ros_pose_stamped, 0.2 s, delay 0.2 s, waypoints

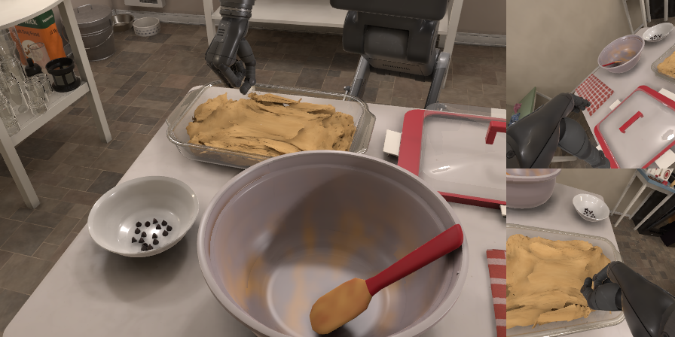R 546 -150 70, -16 28 -95, 90 -35 -26, 0, tips 34 63 104, 20 42 63, 5 41 64, -10 37 59, -22 37 55. L 458 402 319, 0 0 -100, -100 0 0, 96, tips 15 12 123, 21 -106 124, 4 -106 125, -13 -107 122, -28 -104 102. Base. Camera 1280 257 558, -68 -37 -64, -44 90 -6
right_pose: {position: {x: 0.5457, y: -0.1497, z: 0.0700}, orientation: {x: -0.820, y: -0.547, z: -0.012, w: 0.165}}
right_gripper: {position: 0.0000}
right_thumb: {thumb_x: 0.0339, thumb_y: 0.0634, thumb_z: 0.1038}
right_index: {index_x: 0.0205, index_y: 0.0418, index_z: 0.0632}
right_middle: {middle_x: 0.0051, middle_y: 0.0406, middle_z: 0.0643}
right_ring: {ring_x: -0.0097, ring_y: 0.0375, ring_z: 0.0588}
right_little: {little_x: -0.0223, little_y: 0.0371, little_z: 0.0549}
left_pose: {position: {x: 0.4584, y: 0.4017, z: 0.3187}, orientation: {x: 0.707, y: -0.707, z: 0.001, w: 0.001}}
left_gripper: {position: 0.0960}
left_thumb: {thumb_x: 0.0150, thumb_y: 0.0120, thumb_z: 0.1231}
left_index: {index_x: 0.0211, index_y: -0.1057, index_z: 0.1242}
left_middle: {middle_x: 0.0040, middle_y: -0.1062, middle_z: 0.1253}
left_ring: {ring_x: -0.0125, ring_y: -0.1069, ring_z: 0.1215}
left_little: {little_x: -0.0281, little_y: -0.1044, little_z: 0.1022}
base: {forward: 0.0000, left: 0.0000, turn_left: 0.000}

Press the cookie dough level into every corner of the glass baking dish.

right_pose: {position: {x: 0.5392, y: -0.1548, z: 0.0110}, orientation: {x: -0.786, y: -0.595, z: -0.001, w: 0.165}}
right_thumb: {thumb_x: 0.0343, thumb_y: 0.0647, thumb_z: 0.1022}
right_middle: {middle_x: 0.0054, middle_y: 0.0409, middle_z: 0.0644}
right_ring: {ring_x: -0.0100, ring_y: 0.0379, ring_z: 0.0587}
right_little: {little_x: -0.0214, little_y: 0.0380, little_z: 0.0547}
left_pose: {position: {x: 0.4580, y: 0.4011, z: 0.3187}, orientation: {x: 0.707, y: -0.707, z: 0.001, w: 0.001}}
base: {forward: 0.0000, left: -0.0001, turn_left: 0.000}
